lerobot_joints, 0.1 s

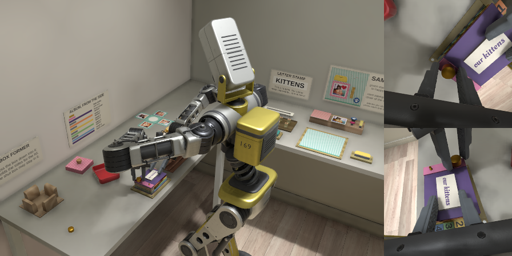R joints 73 15 -105 105 -111 21 0, 306 170 58, -8 82 -57, 100 9 0, 34. L joints 99 68 -118 129 -100 73 4, 325 258 61, 0 0 -100, -84 -54 0, 30. Torso joints 392. Base. Camera -529 1112 1007, 49 -71 -50, -81 -58 3
{"right_j1.pos": 72.8, "right_j2.pos": 14.6, "right_j3.pos": -105.1, "right_j4.pos": 104.8, "right_j5.pos": -111.3, "right_j6.pos": 21.2, "right_j7.pos": -0.3, "right_grip.pos": 31, "left_j1.pos": 99.1, "left_j2.pos": 67.8, "left_j3.pos": -117.6, "left_j4.pos": 129.1, "left_j5.pos": -99.5, "left_j6.pos": 73.0, "left_j7.pos": 4.2, "left_grip.pos": 27, "t1.pos": 391.8, "forward.pos": 0.0, "left.pos": 0.0, "turn_left.pos": 0.0}

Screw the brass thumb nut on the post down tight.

{"right_j1.pos": 72.5, "right_j2.pos": 14.5, "right_j3.pos": -105.4, "right_j4.pos": 104.4, "right_j5.pos": -111.4, "right_j6.pos": 20.9, "right_j7.pos": -0.5, "right_grip.pos": 27, "left_j1.pos": 97.7, "left_j2.pos": 67.8, "left_j3.pos": -116.7, "left_j4.pos": 128.9, "left_j5.pos": -100.2, "left_j6.pos": 72.9, "left_j7.pos": 31.8, "left_grip.pos": 27, "t1.pos": 395.0, "forward.pos": 0.0, "left.pos": 0.0, "turn_left.pos": 0.0}
